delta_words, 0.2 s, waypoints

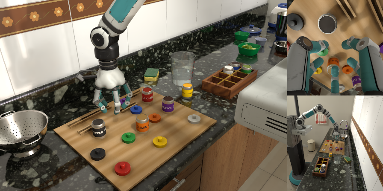R -124 488 774, 1 100 0, 76 -1 65, 56, tips 0 -36 147, 34 -11 147, 21 29 147, -21 29 147, -34 -11 147. Base. Camera 1463, -2 50 86, 100 3 0

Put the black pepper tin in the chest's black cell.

R left 40 down 5 near 18 tipaway 0 open 1t500500500i500500500m500500500r500501500l499500500 B500500500
